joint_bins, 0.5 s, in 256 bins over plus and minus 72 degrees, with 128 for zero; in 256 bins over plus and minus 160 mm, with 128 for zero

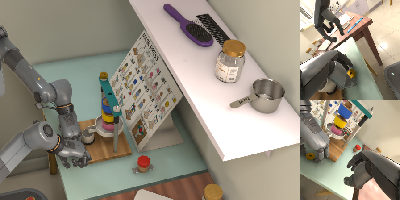R joints -24 56 -49 130 -25 -55 75, 310 -188 81, 0 0 -100, 100 0 0, 29, tips 16 24 123, 26 70 125, 6 69 124, -13 40 67. L joints 7 30 -65 107 29 -47 -18, 317 -42 9, 0 0 -100, -17 98 0, 37, tips 17 -20 124, 26 -74 125, 6 -74 125, -13 -40 67. Torso joints 763. Base. Camera 139 -1202 1350, 29 67 -68, 94 -32 8

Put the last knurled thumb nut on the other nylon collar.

128 128 128 128 128 128 128 76 128 128 128 128 128 128 128 128 128 128 128 128 128 128 128 127 128 128 128 39 128 117 128 127 139 128 128 138 128 128 128 128 128 128 128 128
